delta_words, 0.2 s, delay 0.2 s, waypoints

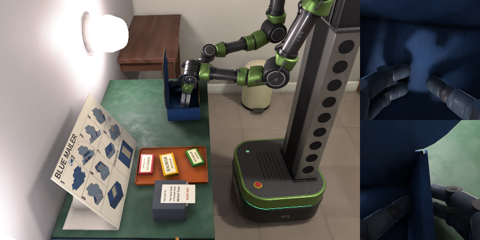R -55 919 1369, -74 67 -2, -2 1 100, 17, tips 0 -16 143, 12 18 145, -12 17 145. L -27 934 1244, -21 98 -6, -2 6 100, 18, tips 0 15 143, 12 -19 146, -12 -21 144. Base. Camera 953, -3 64 77, 100 5 0

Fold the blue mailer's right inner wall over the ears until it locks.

R left 1 up 3 away 3 tipaway 1 cw 1 tipleft 1 close 16t500519492i500486494m500487495 L right 3 down 12 near 1 tipaway 0 open 3t500503502i500501500m500500502 B500500500
